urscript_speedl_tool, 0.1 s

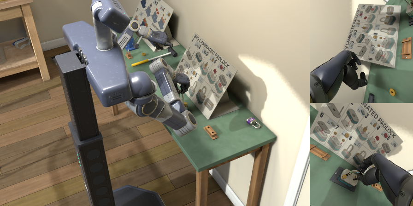R 73 1211 1530, 5 100 2, 90 -5 43, 5, tips 14 36 124, 23 56 125, 6 56 125, -10 43 56, -22 42 51. L 7 1163 1858, 39 86 32, -89 25 39, 14, tips 17 -26 106, 17 -68 108, 7 -43 74, -10 -40 66, -22 -39 59. Base. Camera 1346, -3 64 77, 100 5 0

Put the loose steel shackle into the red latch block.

speedl(in_tool([0.002, -0.002, 0.021, 0.00, 0.00, 0.00]), a=5) # right
rq_move(255) # right
set_thumb([0.000, 0.000, 0.000]) # right
set_index([0.000, 0.000, 0.000]) # right
set_middle([0.000, 0.000, 0.000]) # right
set_ring([0.000, 0.000, 0.000]) # right
set_little([0.000, 0.000, 0.000]) # right
speedl(in_tool([0.000, 0.000, 0.000, 0.00, 0.00, 0.00]), a=5) # left
rq_move(216) # left
set_thumb([0.000, 0.000, 0.000]) # left
set_index([0.000, 0.000, 0.000]) # left
set_middle([0.000, 0.000, 0.000]) # left
set_ring([0.000, 0.000, 0.000]) # left
set_little([0.000, 0.000, 0.000]) # left
set_base([0.000, 0.000, 0.00])
